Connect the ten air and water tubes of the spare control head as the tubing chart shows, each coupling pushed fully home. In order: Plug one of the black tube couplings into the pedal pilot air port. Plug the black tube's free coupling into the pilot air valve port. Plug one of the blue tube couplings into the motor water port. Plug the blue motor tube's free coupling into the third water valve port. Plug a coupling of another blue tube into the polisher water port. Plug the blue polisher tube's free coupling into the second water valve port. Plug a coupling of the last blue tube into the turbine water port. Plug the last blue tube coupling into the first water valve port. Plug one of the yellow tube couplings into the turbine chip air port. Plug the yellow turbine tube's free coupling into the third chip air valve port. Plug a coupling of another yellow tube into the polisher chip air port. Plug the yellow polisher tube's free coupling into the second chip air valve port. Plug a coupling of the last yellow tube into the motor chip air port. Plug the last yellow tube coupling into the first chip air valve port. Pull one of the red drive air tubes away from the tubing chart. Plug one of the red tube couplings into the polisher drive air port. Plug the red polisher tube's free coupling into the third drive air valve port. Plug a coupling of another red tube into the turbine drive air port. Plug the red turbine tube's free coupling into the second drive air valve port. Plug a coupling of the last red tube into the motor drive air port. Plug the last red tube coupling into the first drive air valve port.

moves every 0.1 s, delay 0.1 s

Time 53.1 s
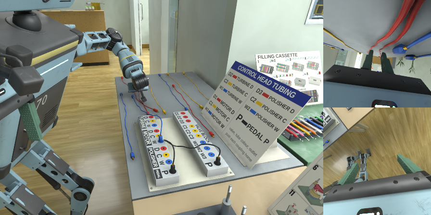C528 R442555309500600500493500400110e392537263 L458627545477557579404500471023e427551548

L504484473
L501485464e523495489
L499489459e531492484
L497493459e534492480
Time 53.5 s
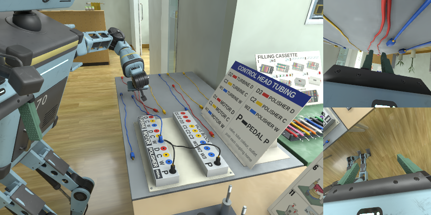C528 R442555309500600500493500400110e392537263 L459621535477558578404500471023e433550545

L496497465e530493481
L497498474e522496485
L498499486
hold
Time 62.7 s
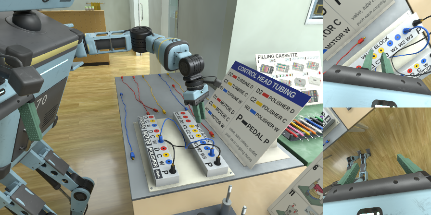C528 R442555309500600500493500400110e392537263 L538605426521597485445499416023e475540491

L494498535505469515500
L494498534504469516500
L494498534502469516500e500499499
L494498534500469516500
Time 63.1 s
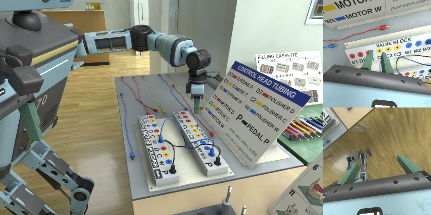C528 R442555309500600500493500400110e392537263 L536604441503600499489499401023e475540490

L495497535498469515500
L494499535496469515500
L494499535494469515500
L495498533493469514500
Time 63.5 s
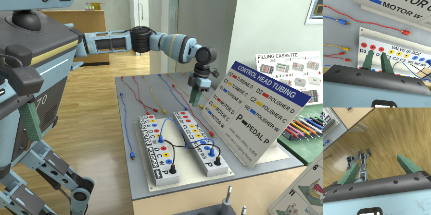C528 R442555309500600500493500400110e392537263 L533603456481598492535499406023e475542493

L495498534492469513500
L494498535490469512500
L494499535488470510500e486507533
L494498536488469508500
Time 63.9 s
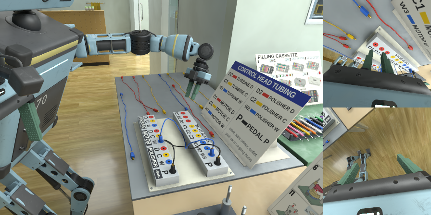C528 R442555309500600500493500400110e392537263 L531602471471590469573500432023e472546502

L494499537487469507500
L494501538486469506500
L494506538485470504500
L495511538485470502500
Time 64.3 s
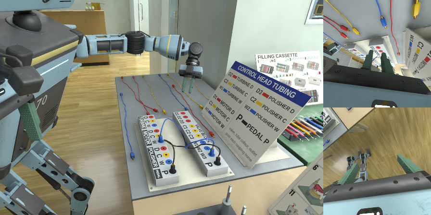C528 R442555309500600500493500400110e392537263 L529602487483578440596500472023e462550520

L495519534485471500500
L497526526486473499500
L499530518489478498500
L500529510493486498500e483520508
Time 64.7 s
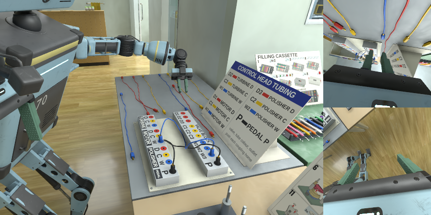C528 R442555309500600500493500400110e392537263 L527610501511563423599500514023e446558536

L500522504497493499500e491517502
L500511501499497500500
hold
hold
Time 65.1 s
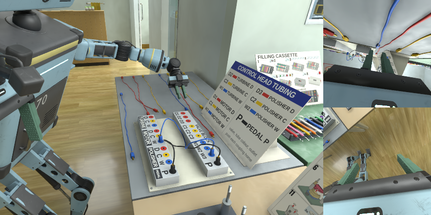C528 R442555309500600500493500400110e392537263 L527619504523558421596500528023e442564538

hold
L504504489
L508508478e506510493
L511514469e509512489
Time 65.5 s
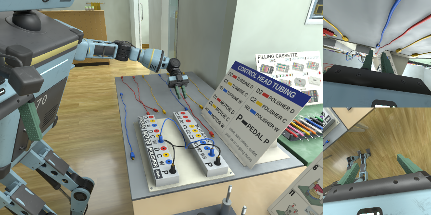C528 R442555309500600500493500400110e392537263 L528619503523558422596500528023e442565537

L511518470
L507517479
L503513491500499499500
L501509497
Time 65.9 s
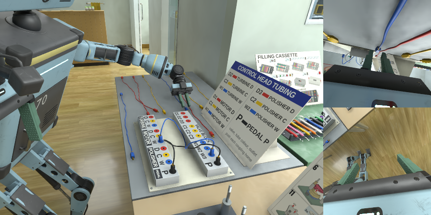C528 R442555309500600500493500400110e392537263 L532626491522558421596501528023e446570532

L500507499500500500500
hold
L500502500
hold
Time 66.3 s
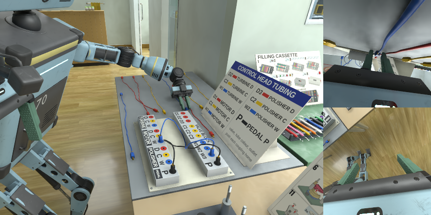C528 R442555309500600500493500400110e392537263 L532628490523557421596500528023e447571532

hold
L500502500500500500477
hold
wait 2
L499496498
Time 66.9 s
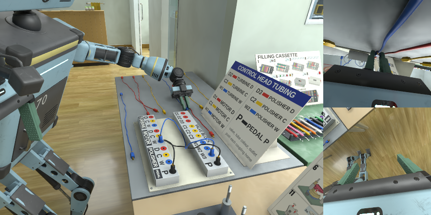C528 R442555309500600500493500400110e392537263 L532628490524557421596500529015e446571532

L498485496501501501500
L498471493504504501500
L497461488508510502500
L495457478512516503500
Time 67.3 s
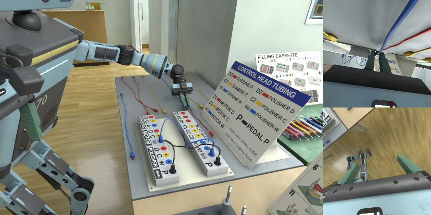C528 R442555309500600500493500400110e392537263 L532622489521559422596500526014e446568533

L493458466515519502500e522470489
L491465457517521501500e524471483
L489471452518522500500e527474477
L488477449519523499500e528477471
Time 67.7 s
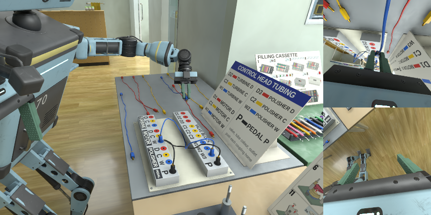C528 R442555309500600500493500400110e392537263 L528605475501575433600499500014e453556529

L488482449519523497500e528478467
L489483448518524495500e527478463
L489484449518524493500e524477461
L489483450518524491500
